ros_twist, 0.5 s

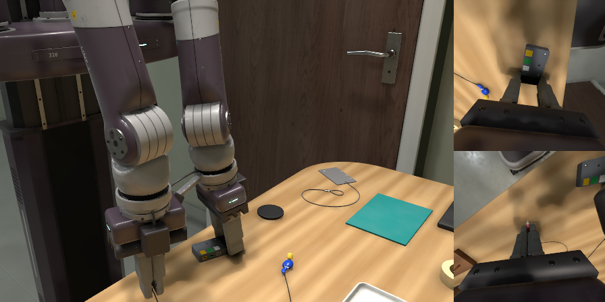R 463 -130 42, -1 0 -100, 27 96 0, 5. L 432 51 17, 4 17 -98, -97 26 0, 35. Camera 875 -372 433, -67 64 -38, 69 73 0

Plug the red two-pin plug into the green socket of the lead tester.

right_twist: {linear: {x: 0.000, y: 0.000, z: 0.000}, angular: {x: 0.00, y: 0.00, z: 0.00}}
right_gripper: {position: 0.000}
left_twist: {linear: {x: -0.001, y: 0.000, z: -0.001}, angular: {x: -0.07, y: 0.02, z: 0.01}}
left_gripper: {position: 0.048}
